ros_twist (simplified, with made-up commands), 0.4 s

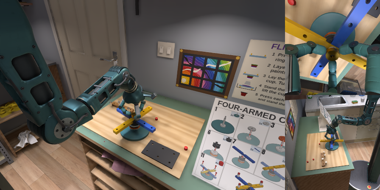R 420 125 101, 0 0 -100, -98 -21 0, 31, tips 0 -24 136, 21 12 136, -21 12 136. Base. Camera 115 -361 547, 51 70 -50, 80 -59 -1

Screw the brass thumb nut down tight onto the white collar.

twist: {linear: {x: -0.002, y: 0.001, z: -0.002}, angular: {x: -0.02, y: 0.00, z: -1.19}}
gripper: {position: 0.023}
thumb: {thumb_x: 0.000, thumb_y: -0.003, thumb_z: 0.000}
index: {index_x: -0.012, index_y: -0.007, index_z: 0.000}
middle: {middle_x: -0.002, middle_y: -0.001, middle_z: 0.001}
cmd_vel: {linear: {x: 0.000, y: 0.000}, angular: {z: 0.000}}
